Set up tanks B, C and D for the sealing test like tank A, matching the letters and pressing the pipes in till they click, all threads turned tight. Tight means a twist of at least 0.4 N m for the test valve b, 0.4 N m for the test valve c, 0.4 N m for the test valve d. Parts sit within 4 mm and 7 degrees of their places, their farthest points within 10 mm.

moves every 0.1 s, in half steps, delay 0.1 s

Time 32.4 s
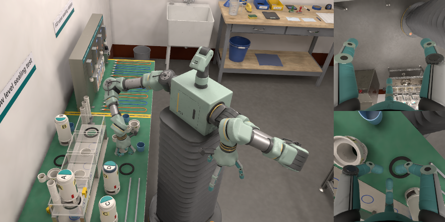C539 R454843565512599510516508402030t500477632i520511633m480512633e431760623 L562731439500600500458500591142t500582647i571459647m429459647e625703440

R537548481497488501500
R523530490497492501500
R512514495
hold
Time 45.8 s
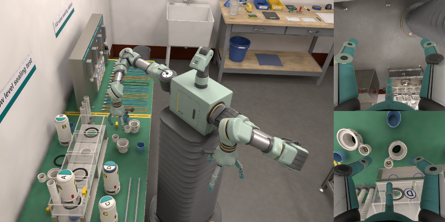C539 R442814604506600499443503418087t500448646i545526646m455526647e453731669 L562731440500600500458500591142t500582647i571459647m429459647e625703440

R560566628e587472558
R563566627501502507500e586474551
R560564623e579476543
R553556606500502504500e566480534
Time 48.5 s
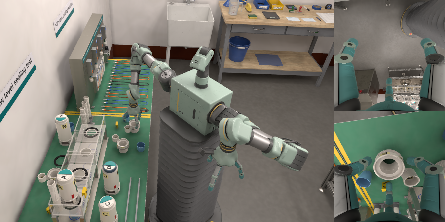C539 R459843640500600500440500420087t500448646i545526646m455526647e468726680 L561731439500600500458500591142t500582647i571459647m429459647e625703440

hold
R502500501
Rt500504500i496498500m503498500
Rt500511496i490494496m510494496
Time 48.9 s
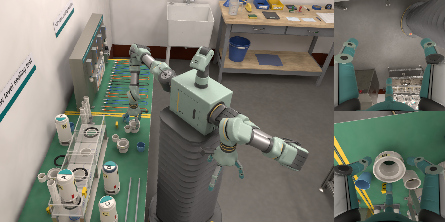C539 R459844640500600500440500420086t500449646i544526646m456526647e466727678 L562731440500600500458500591142t500582647i571459647m429459647e625703440

Rt500513499i484490498m516490498
Rt500502501i499499501m502499501
Rt500508499i491495499m509495499
Rt500520494i478488492m522488492
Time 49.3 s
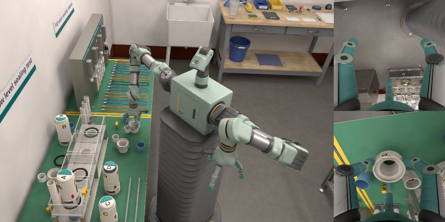C539 R459844640500600500440500420072t500455646i538522646m462522646e466727678 L561731439500600500458500591142t500582647i571459647m429459647e625703440

Rt500533487i463479481m537479481
Rt500540481i454473470m546473470
Rt500538483i457474473m544474473
Rt500535485i459476476m541474476
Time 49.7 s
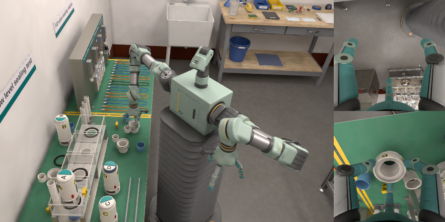C539 R459844640500600500440500420068t500459644i536521645m464522645e466727678 L561731440500600500458500591142t500582647i571459647m429459647e625703440

Rt500532487i461477479m538475479
R502494501t500529489i464478481m536476481
R502482501t500529490i465479483m535477483
R502464496t500528490m534478483e514474507
R491438478i466480484m534478484
R477418452500502500500t500527491m533478484
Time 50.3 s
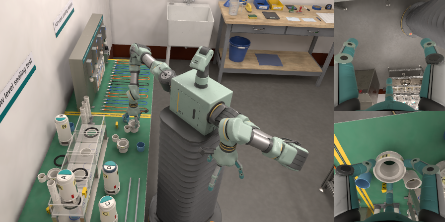C539 R459843640500600500440500420068t500459644i536522645m464522645e467726679 L561731440500600500458500591142t500582647i571459647m429459647e625703440

R461406423i467480484
R451404403500504500500
R444404390
R443406385498504499500
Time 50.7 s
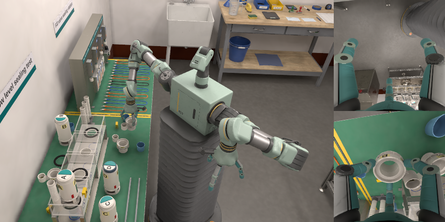C539 R454830630500600501439500421068t500458644i536522645m463522645e467722679 L562731440500600500458500591142t500582647i571459647m429459647e625703440

R443406385498504499500
R443408385
R443408385500504500500
R443408385499504502500
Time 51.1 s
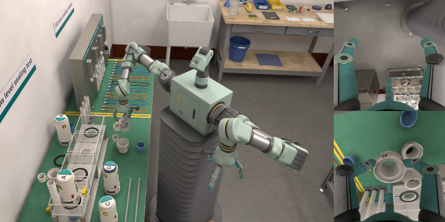C539 R445816613500600500437501422068t500458644i536521645m464522645e459726674 L561731439500600500458500591142t500582647i571459647m429459647e625703440

R441408384499504502500
R442408382499504502500
R440412381500504500500i467481485m532478485e409522397
R439416378500504500500e410510386
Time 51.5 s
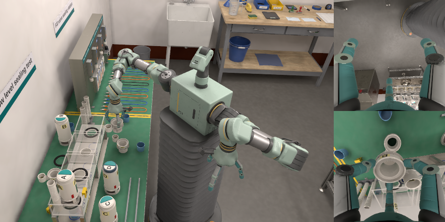C539 R435801592500600500435500424068t500458644i536522645m463522645e443733659 L561731440500600500458500591142t500582647i571459647m429459647e625703440

R438424376500504500500
R436434372500506500500
R434446367
R430458365499506502500
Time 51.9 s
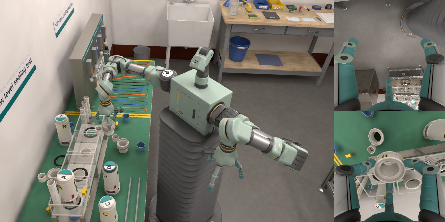C539 R426791576501600501434501425068t500458644i536522645m463522645e434733645 L561731439500600500458500591142t500582647i571459647m429459647e625703440

R431472363
R429484362499506502500
R430494360
R429500362499506502500
